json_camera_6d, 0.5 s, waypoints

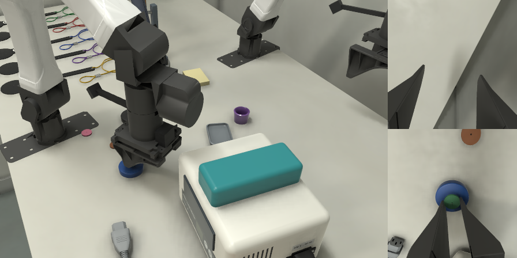R -120 56 732, -2 77 64, 53 -54 66, 21. L 366 -135 847, -3 78 62, 78 -37 51, 75. Camera 536, 1 -78 -63
{"right": {"position": [-0.120, 0.056, 0.732], "rotation": [-0.850, -0.350, 0.394, 0.527, -0.536, 0.659], "gripper": 0.021}, "left": {"position": [0.366, -0.135, 0.847], "rotation": [-0.625, -0.503, 0.596, 0.779, -0.369, 0.506], "gripper": 0.075}}

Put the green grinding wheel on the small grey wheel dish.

{"right": {"position": [-0.099, 0.026, 0.718], "rotation": [-0.866, -0.321, 0.383, 0.499, -0.547, 0.672], "gripper": 0.019}, "left": {"position": [0.366, -0.135, 0.847], "rotation": [-0.625, -0.503, 0.597, 0.780, -0.369, 0.506], "gripper": 0.075}}
